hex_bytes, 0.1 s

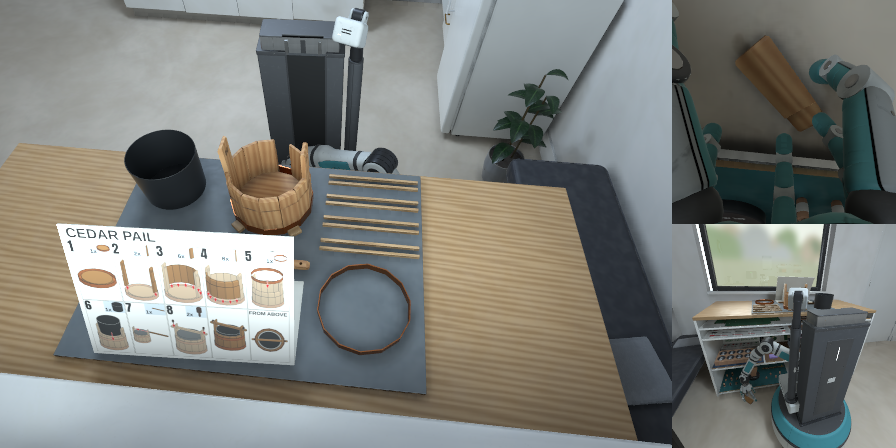R 367 1636 840, 0 100 0, 64 0 -77, 113, tips 0 -116 132, 46 -15 152, 22 31 154, -23 32 155, -73 -24 153. Base. Camera 1704, 1 83 56, 100 -2 0

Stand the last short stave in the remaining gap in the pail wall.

8008008008008008004158007F37F47E780C7F88068097F17FA8097F181B807806800800800
